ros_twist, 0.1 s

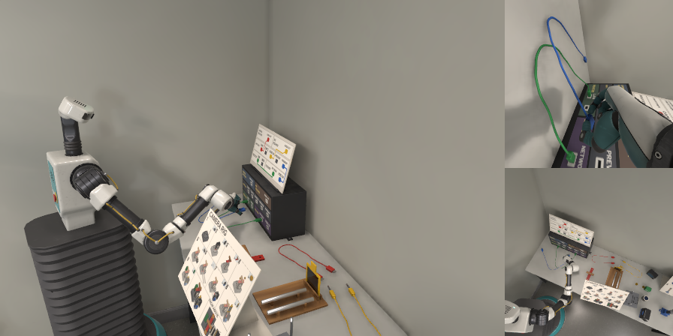R 633 -303 86, 71 -8 -70, 23 96 12, 8, tips 18 30 108, 18 61 109, 6 45 63, -10 43 55, -22 42 50. Base. Camera -198 -1491 824, 57 75 -33, 79 -61 -2

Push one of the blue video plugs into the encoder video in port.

twist: {linear: {x: -0.020, y: -0.216, z: 0.008}, angular: {x: -0.22, y: 0.24, z: -0.15}}
gripper: {position: 0.000}
thumb: {thumb_x: 0.000, thumb_y: 0.000, thumb_z: 0.000}
index: {index_x: 0.000, index_y: 0.000, index_z: 0.000}
middle: {middle_x: 0.000, middle_y: 0.000, middle_z: 0.000}
ring: {ring_x: 0.000, ring_y: 0.000, ring_z: 0.000}
little: {little_x: 0.000, little_y: 0.000, little_z: 0.000}
cmd_vel: {linear: {x: 0.000, y: 0.000}, angular: {z: 0.00}}
